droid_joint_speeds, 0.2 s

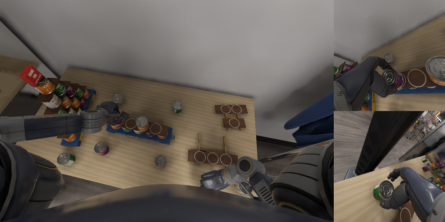R joints -36 -48 23 104 58 -73 -117, 94 -187 63, 0 0 -100, -37 93 0, 69, tips 15 5 125, 24 88 125, 6 88 125, -10 40 66, -21 39 59. L joints 66 74 -138 110 6 -52 100, 400 251 152, 0 1 -100, -99 -14 0, 49, tips 15 -14 124, 24 -79 125, 5 -79 125, -10 -43 56, -22 -42 51. Torso joints 691. Base. Head 0 63. Camera 95 1 812, 45 0 -89, 0 -100 0

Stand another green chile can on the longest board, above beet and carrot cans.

[-0.01, 0.08, -0.01, -0.19, 0.01, 0.07, -0.08, 0.29, 0.000, 0.000, 0.000, 0.000, 0.000, 0.000, 0.000, 0.000, 0.000, 0.000, 0.000, 0.000, 0.000, 0.000, 0.000, 0.03, -0.10, -0.02, -0.08, -0.07, 0.03, -0.02, 0.64, 0.000, 0.000, 0.000, 0.000, 0.000, 0.000, 0.000, 0.000, 0.000, 0.000, 0.000, 0.000, 0.000, 0.000, 0.000, -0.001, 0.000, 0.000, 0.00, 0.00, 0.00]
